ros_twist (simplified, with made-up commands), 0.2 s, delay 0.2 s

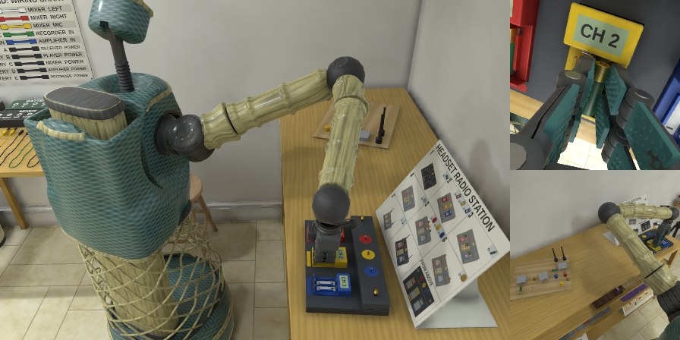R -98 -749 55, 24 11 -97, -89 -38 -26, 13. Base. Camera -880 -1001 901, 71 41 -57, 47 -88 -5

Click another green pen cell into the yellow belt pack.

twist: {linear: {x: 0.002, y: 0.001, z: -0.001}, angular: {x: 0.00, y: 0.00, z: 0.00}}
gripper: {position: 0.008}
cmd_vel: {linear: {x: 0.000, y: 0.000}, angular: {z: 0.00}}
